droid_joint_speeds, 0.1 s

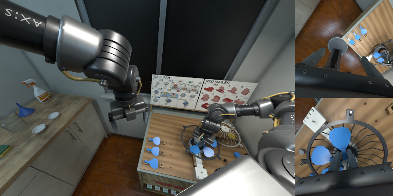R joints 82 78 -118 123 -60 -20 12, 301 -470 983, -1 0 -100, 89 46 -1, 22. L joints 139 -10 -113 106 -44 37 -148, 382 -61 1302, 0 0 -100, 0 -100 0, 110. Torso joints 930. Base. Head -22 39. Camera 130 -32 1638, 72 -29 -63, -37 -93 0

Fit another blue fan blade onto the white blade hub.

[0.05, 0.03, 0.02, 0.04, -0.06, 0.02, 0.02, 0.80, 0.00, 0.00, 0.00, 0.00, 0.00, 0.00, 0.00, 0.00, 0.001, 0.000, 0.000, 0.00, 0.00, 0.00]
